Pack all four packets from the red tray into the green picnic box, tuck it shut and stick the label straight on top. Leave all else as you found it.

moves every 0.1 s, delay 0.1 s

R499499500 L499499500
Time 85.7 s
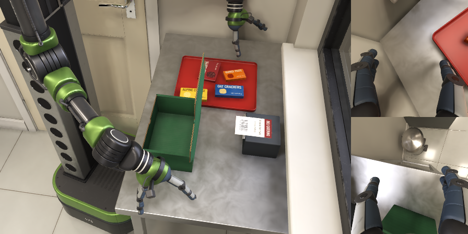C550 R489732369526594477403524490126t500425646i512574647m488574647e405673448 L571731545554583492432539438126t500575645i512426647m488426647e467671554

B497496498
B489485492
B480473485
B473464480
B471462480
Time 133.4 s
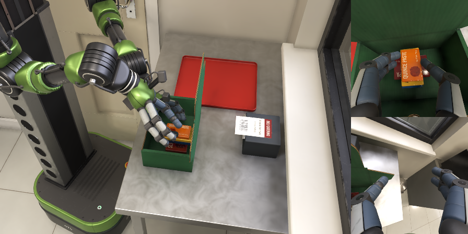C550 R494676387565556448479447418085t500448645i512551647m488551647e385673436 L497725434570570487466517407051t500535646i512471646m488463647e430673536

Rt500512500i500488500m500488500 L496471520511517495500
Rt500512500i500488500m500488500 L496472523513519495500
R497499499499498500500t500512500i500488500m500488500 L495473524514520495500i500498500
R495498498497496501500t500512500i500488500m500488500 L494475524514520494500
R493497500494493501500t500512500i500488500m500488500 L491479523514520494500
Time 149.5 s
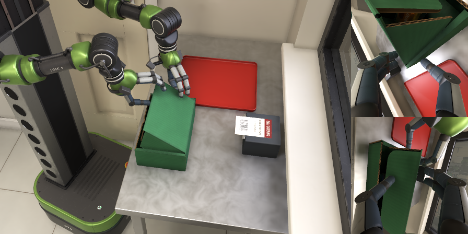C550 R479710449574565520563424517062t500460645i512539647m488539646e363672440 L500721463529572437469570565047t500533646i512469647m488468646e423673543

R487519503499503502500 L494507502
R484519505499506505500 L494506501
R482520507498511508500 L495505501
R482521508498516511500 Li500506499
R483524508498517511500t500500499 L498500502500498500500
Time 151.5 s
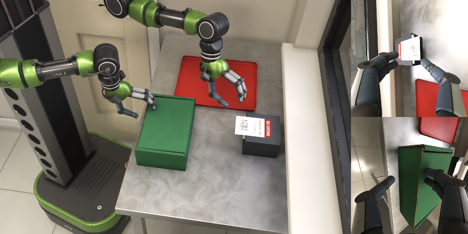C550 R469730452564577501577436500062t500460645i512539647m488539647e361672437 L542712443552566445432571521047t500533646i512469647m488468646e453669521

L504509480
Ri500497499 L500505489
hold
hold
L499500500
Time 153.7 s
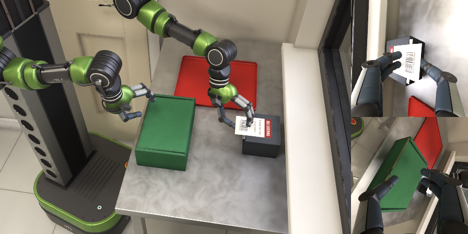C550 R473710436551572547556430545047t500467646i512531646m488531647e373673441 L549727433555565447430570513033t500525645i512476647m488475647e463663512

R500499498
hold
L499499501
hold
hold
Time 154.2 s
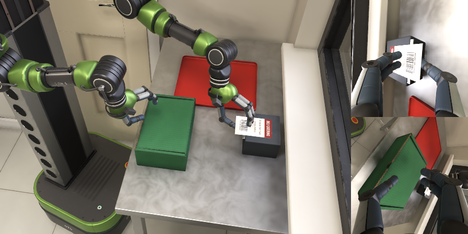C550 R473709435550572548554430547047t500467646i512531646m488531647e374673441 L549727434555565447430570513033t500525645i512476647m488475647e463663512

hold
R500500500
hold
hold
hold
R509499488500492499500 L499498501t500499500i500502500m500502500
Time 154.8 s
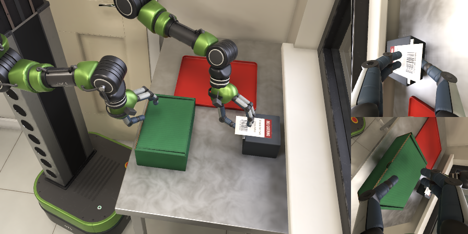C550 R474709434550572548554430547047t500467646i512531646m488531647e374673441 L549727433555565447430570513033t500525645i512476647m488475647e463663512

R518498476501484499500 L499497501t500496500i500505500m500505500
R526497464501478498500 L499496501i500505500m500505500
R529496460502475498500 L499495500t500496500i500505500m500505500
R530496458502475498500 L498495500t500496500i500505500m500505500
R530496459501475498500 L498495500t500496500i500505500m500505500
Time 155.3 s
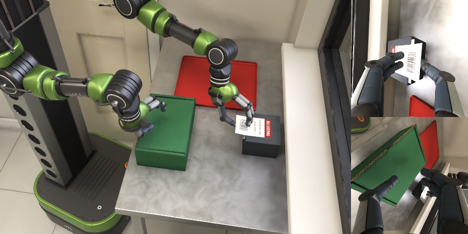C550 R483709423537569562538428558047t500467646i512531646m488531647e391672434 L549726433555565448430570513022t500521645i512482647m488482647e463663512

R528496460501476497500 L498495501t500496500i500505500m500505500
R526496463501477497500 L498495501t500496501i500505500m500505500
R522496470501481498500 L499495501t500496501i500505500m500505500
R516497478500486499500 L499495501t500495500i500506500m500505500
R509498487500492499500 L499495501t500494500i500506500m500505500
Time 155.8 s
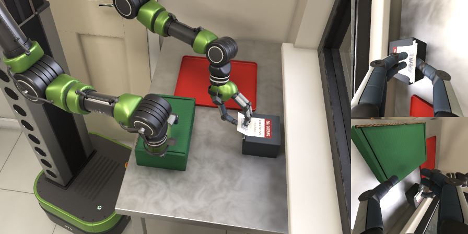C550 R493708409519567572518426565047t500467646i512531646m488531647e410666422 L549724433555565447430570513008t500514646i512489647m488489647e462664513

L498496501t500494500i500506500m500505500
Lt500495500i500505500m500505500
L498498501i500501500m500502500
Lt500495498i500504498m500503499
R500499500 L499499501t500492496i500507497m500506497
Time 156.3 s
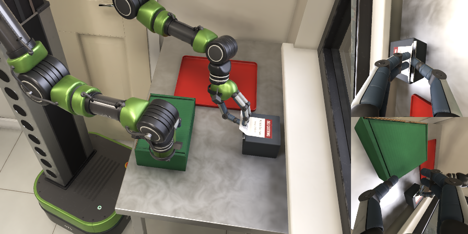C550 R494707407518567572516426565047t500467646i512531646m488531647e411665421 L549723434555565447430570513000t500509646i512494647m488493647e462664513

Lt500489495i500509496m500508496
Lt500490495m500508496
R499499501 L500497501i500509496m500508496
L500494501
L502490501
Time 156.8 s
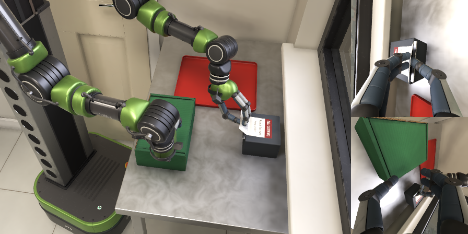C550 R494707407518567572516426565047t500467646i512531646m488531647e412665421 L549723433555565447430570513000t500507645i512495647m488494646e462664513

L504485501
L506480500
L508476500
L507472500
L504469500
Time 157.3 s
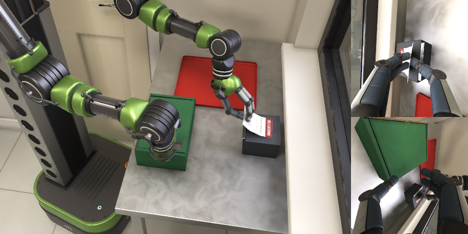C550 R494707407518567572516426565047t500467646i512531646m488531647e411665421 L551716433555565448430570513000t500507645i512495647m488494646e463663512

L493469500499500498500
L481472500499500495500
L463478501499499493500
L449482502498499491500
L437487503498500490500
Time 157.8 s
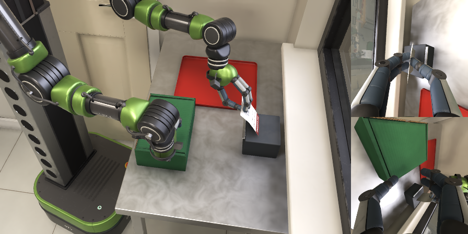C550 R494707407518567572516426565047t500467646i512531646m488531647e411665421 L543705433559561447434574511000t500507645i512495647m488494646e455667516

L431489503498500489500
L429492504498500489500
L428493504498500489500
L432497504498500489500
L436499503498500489500
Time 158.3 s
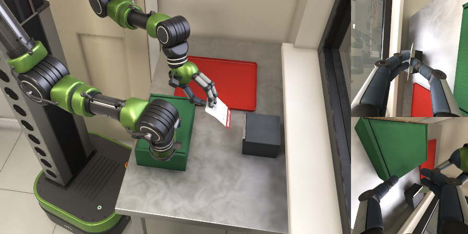C550 R494707407518567572516426565047t500467646i512531646m488531647e412665421 L516702434568550446445583510000t500507645i512495647m488494646e435673530

L441503503498500489500
L445506503497500489500
L450508503497500489500
L454508503498501490500
L462506502498501492500
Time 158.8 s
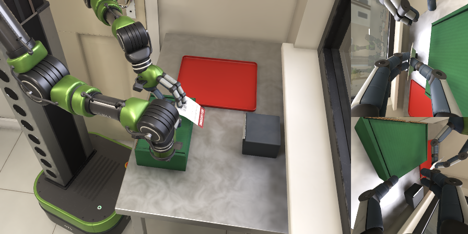C550 R494707407518567572516426565047t500467646i512531646m488531647e412665421 L495704435574538445458591507000t500507645i512495647m488494646e426673543

L472504502499501494500
L483502501
hold
hold
L498500501
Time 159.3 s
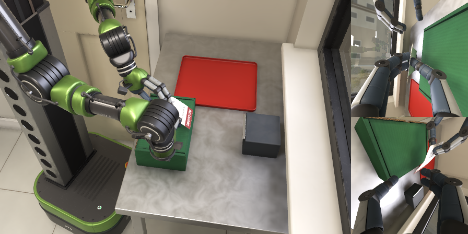C550 R494707407518567572516426565047t500467646i512531646m488531647e412665421 L488705435576534444463593506000t500507645i512495647m488494646e426673547

hold
hold
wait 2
Lt500491496i500510495m500508497
hold
hold
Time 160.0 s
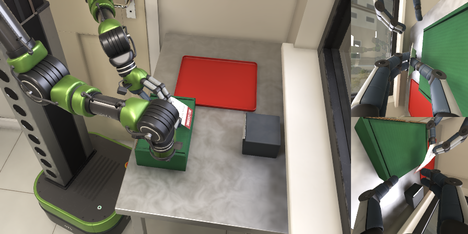C550 R494707407518567572516426565047t500467646i512531646m488531647e412665421 L488705435576534444463593506000t500507645i512495646m488494646e426673548

R499499502 L497505502
R499499503 L493511503
R501500510500503500500 L489516504500500502500
R503500518500506500500 L487518504501500505500
R506501529500510500500 L485516504501500509500
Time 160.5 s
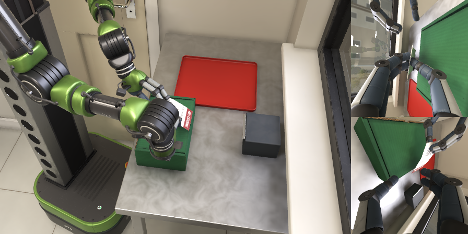C550 R494707409519567572517426565047t500467646i512531646m488531647e411665422 L486709436576535444462592506000t500507645i512495646m488494646e426673549

R507501537500513500500 L485514503502500512500
R509501542500515500500 L487513503502500515500
R509501543500516500500 L490513502503500516500
R509502543500516500500 L493512501502500515500
R507504541500514500500 L495511501502500512500
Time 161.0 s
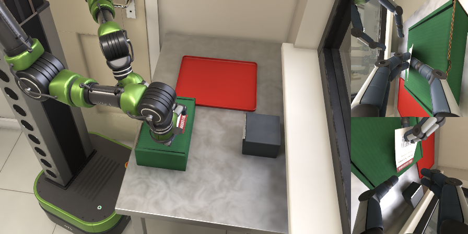C550 R497708421530567568527426562047t500467646i512531646m488531647e407668428 L481714437569547445449585509000t500507645i512495646m488494646e426673548

R503508535500510500500 L497508501501500508500
R498512529
R494516523
R493518519
R493517513
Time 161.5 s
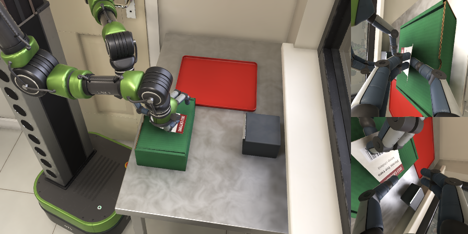C550 R499712434538568563535426558047t500467646i512531646m488531647e401670433 L480718437564555446440579510000t500507645i512495646m488494646e426673546

R495516508
R496513504
R498510501
R498506501
R498504501500501500500
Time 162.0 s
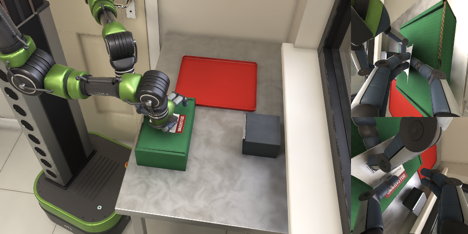C550 R497718438538567563535426558045t500469645i512531646m488531647e399671434 L480718437564555446440579510000t500507645i512495646m488494646e426673546

hold
Rt500496501 L499499500
Rt500495501
Rt500494501
Rt500493501 Lt500493497i500507497m500507497
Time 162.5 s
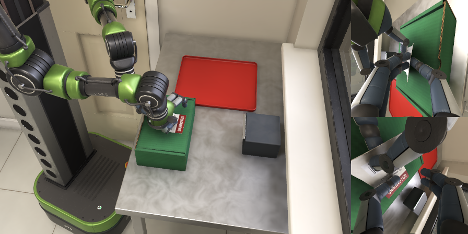C550 R497718437539568563535426558043t500471645i512531646m488531647e398671435 L480718437564555446440579510000t500507645i512495646m488494646e426673546

L500498500t500498499i500502499m500502499
Rt500492502 Lt500501500i500499500m500499500
R499502501t500492502 L500497500t500502500i500498500m500498500
Rt500491502 L499497500t500503500i500497500m500496500
L498497501t500504500i500495500m500495500
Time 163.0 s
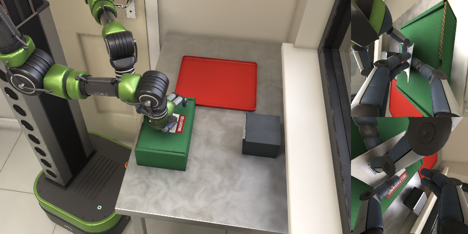C550 R497718437539568563535426558044t500470645i512531646m488531647e398671435 L480717437564555446440579510000t500510645i512493646m488492646e426673546

Rt500490501 L497497501t500508500i500492500m500493500
L496497501t500508500
Rt500489501 Lt500506499
Lt500503499
Rt500488502 L495498500i500499500
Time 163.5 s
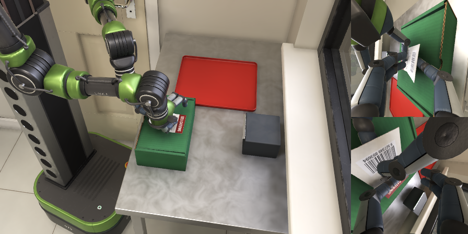C550 R497718438539568563535426558044t500470645i512531646m488531647e398671435 L480717437564555447440579510018t500520646i512486646m488486646e426673546

Lt500499499
Rt500488502 L495498501
Rt500487502 Lt500498499
Rt500488501 L496497501t500497500
L497498501
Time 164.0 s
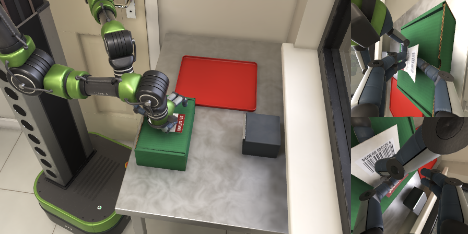C550 R497718437539568563535426558046t500468646i512531646m488531647e398671434 L479716437564555446440579510017t500519645i512485646m488485646e426673547

Rt500487501 Lt500497500
L497499501
hold
hold
hold
hold
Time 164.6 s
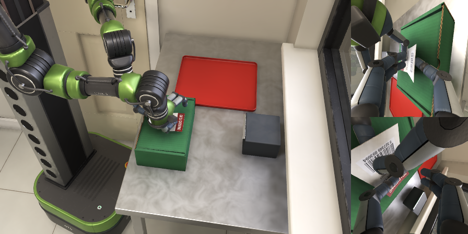C550 R497718438539568563535426558046t500468645i512531646m488531647e398671434 L479716437564555446440579510015t500517646i512485646m488485646e426673547

Rt500486501 L498498501
hold
L497499501
hold
Rt500486501
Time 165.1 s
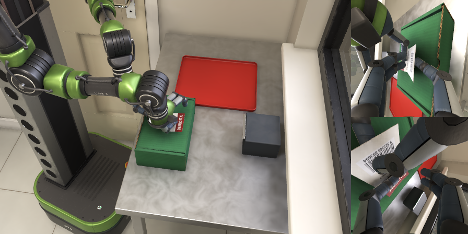C550 R497718438539568563535426558046t500468645i512531646m488531647e399671434 L479716437564555446440579510015t500517646i512485646m488485646e426673547

Lt500498499
hold
L499499500
hold
Rt500485501 Lt500499500
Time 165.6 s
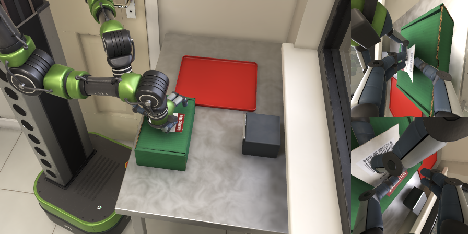C550 R497718438539567563535426558046t500468645i512531646m488531647e399671434 L478716437564555446440579510013t500516645i512485646m488485646e426673547

L499499501
Lt500500501
L498499501
hold
hold
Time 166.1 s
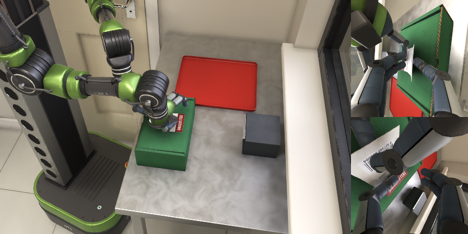C550 R497717438539567563535426558046t500468645i512531646m488531647e399671434 L478716437564555446440579510013t500516646i512485646m488485646e426673547

hold
L499500500
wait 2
R501504500 L495499502
R505503500 L490499505
R510503499 L483497510
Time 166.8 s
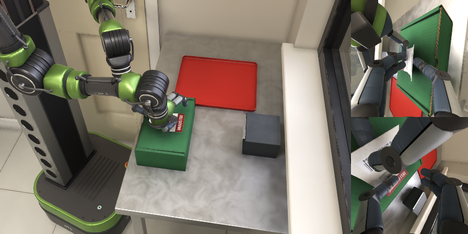C550 R497717438539567563535426558046t500468645i512531646m488531647e399671434 L477716438564555446440579510013t500516646i512485646m488485646e426673548

R515502498t500485501 L478495515
R515502498 L474490522
R511503498 L473485530
R502503500t500487501 L477481539
R493504502 L482478548
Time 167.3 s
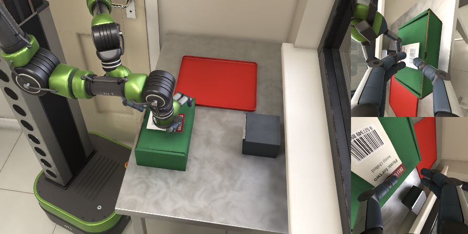C550 R502717437539568563536426557048t500466645i512531646m488531647e403669433 L468712445564555446440579510013t500516646i512485646m488485646e424671559

R485504503t500488501 L488478555
R478504504 L493479558
R474504505 L495483551
R471504505t500489501 L497487539
R471504505 L498492524
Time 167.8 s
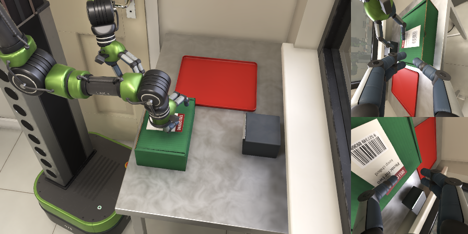C550 R497717438539567562535426558049t500465646i512531646m488531647e396671435 L464705466563556446439579510013t500516646i512485646m488485646e419663579

R472504504t500490501
R502500499500500500500 L499499499500500500500
Rt500490501
hold
hold
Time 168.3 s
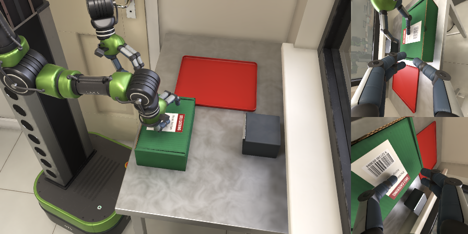C550 R493717438539568562535426558050t500464646i512531646m488531647e395672435 L464703468564555446439579510013t500516646i512485646m488485646e419663580

Rt500494501
R500502500t500495501 L500500500
R496502501t500496501 L503500500
R492502502t500496500 L507499500
R486502503t500497500 L514499500
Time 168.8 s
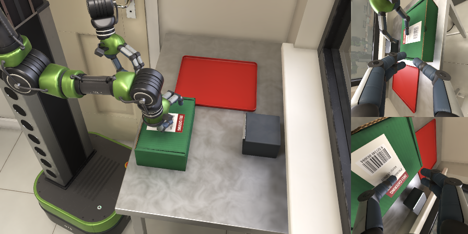C550 R494717438539568562535426558050t500464646i512531646m488531647e395672435 L464704468563555446439579510013t500516646i512485646m488485646e418663579

R481502503t500497500 L518498501
R477501504t500497500 L521498501
R476501504t500498500 L521497501
R475500504t500498500 L519498500
R476500504t500499500 L515498500
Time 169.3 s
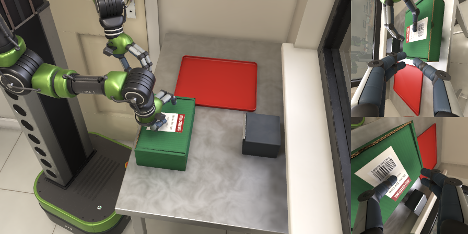C550 R488717439540568562535426558050t500465646i512531646m488531647e389673437 L471703468563556446439579510013t500516646i512485646m488485646e413664576

R479500503 L510499500
R484500503t500501500
R490500502 L501500501
Rt500502500
Rt500502500
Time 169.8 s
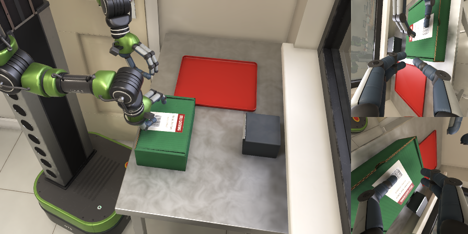C550 R481717440539567562535426558049t500465646i512531646m488531647e382673439 L475703468563556446439579510013t500516646i512485646m488485646e411665572

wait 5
R498500500
hold
hold
R498491498 Lt500508500i500492500m500492500
R497483495 Lt500517500i500483500m500483500
R493473486 Lt500522500i500478500m500478500
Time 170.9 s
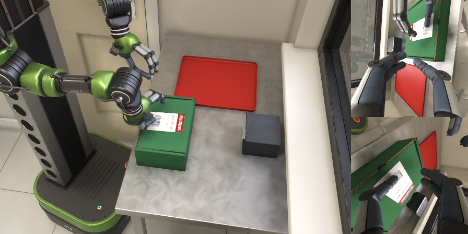C550 R480716440539567563535426558048t500467646i512531646m488531647e382673439 L475703468563556446439579510021t500520646i512482646m488482647e411665572

R489468476
R483469461
R480473451
R480480451
R483485459
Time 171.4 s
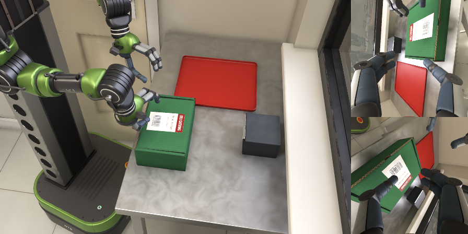C550 R475705428540567563535426558048t500467646i512531646m488531647e383673437 L475703468563556446439579510059t500539646i512463646m488463646e411665572

R488491474
R493495487
hold
L499499501
R499499500
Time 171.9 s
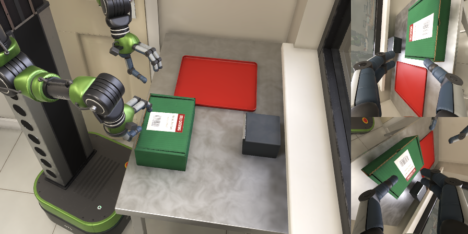C550 R471702419539567563535426558048t500467646i512531646m488531647e384673436 L475703468563556446439579510060t500539646i512462646m488462646e411665572

hold
R501500501
R507503506
R514507512
R523510520
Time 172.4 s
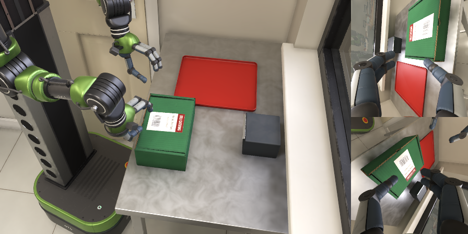C550 R473703420539567563535426558048t500467646i512531646m488531647e384673436 L475703468563556446439579510060t500539646i512462646m488462646e411665572

R530513526
R535515529
R535517530
R531517529
R525518527
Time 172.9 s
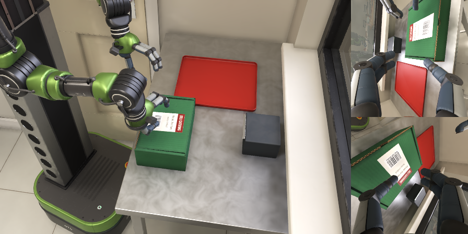C550 R486709430539568563535426558048t500467646i512531646m488531647e391672435 L475703468563556446439579510060t500539646i512462646m488462646e411665572

R518518525
R512519522
R505518517
R500516511
R493511507
